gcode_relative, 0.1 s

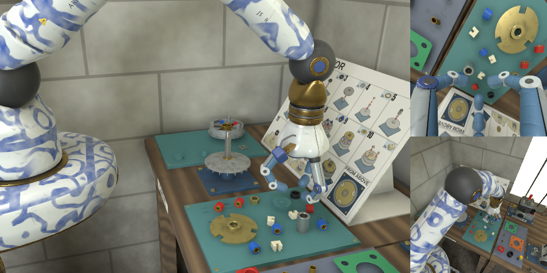R 551 -157 880, 0 0 -100, -10 100 0, 36, tips 0 -26 133, 22 13 132, -22 13 132. Base. Camera 205 -702 1265, 26 88 -40, 96 -29 0

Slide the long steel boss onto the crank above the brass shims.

G91 G1 X1.2 Y-5.9 Z-4.5 A0.0 B0.0 C-0.8 S35.3
